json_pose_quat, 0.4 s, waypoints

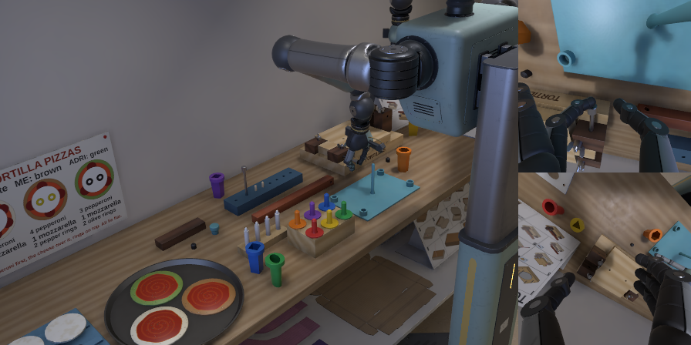R 473 -354 320, 0 0 -100, -64 77 0, 90, tips 0 -54 145, 23 53 146, 0 53 146, -23 53 147. L 411 -50 65, 20 -13 -97, -1 99 -14, 25, tips 0 22 145, 23 -103 129, 0 -21 147, -23 -102 129. Base. Camera -667 1262 949, 68 -56 -47, -66 -74 -8
{"right": {"position": [0.473, -0.354, 0.320], "rotation": [0.000, -0.342, 0.940, -0.002], "gripper": 0.090, "thumb": [0.000, -0.054, 0.145], "index": [0.023, 0.053, 0.146], "middle": [0.000, 0.053, 0.146], "ring": [-0.023, 0.053, 0.147]}, "left": {"position": [0.411, -0.050, 0.065], "rotation": [0.098, -0.009, 0.993, -0.068], "gripper": 0.025, "thumb": [0.000, 0.022, 0.145], "index": [0.023, -0.103, 0.129], "middle": [0.000, -0.021, 0.147], "ring": [-0.023, -0.102, 0.129]}, "base": [0.000, 0.000, 0.000]}

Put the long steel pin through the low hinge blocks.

{"right": {"middle": [0.000, 0.054, 0.146], "ring": [-0.023, 0.052, 0.147]}, "left": {"position": [0.466, -0.050, 0.065], "rotation": [0.098, -0.006, 0.993, -0.068], "gripper": 0.026, "index": [0.023, -0.102, 0.130], "ring": [-0.023, -0.102, 0.130]}}
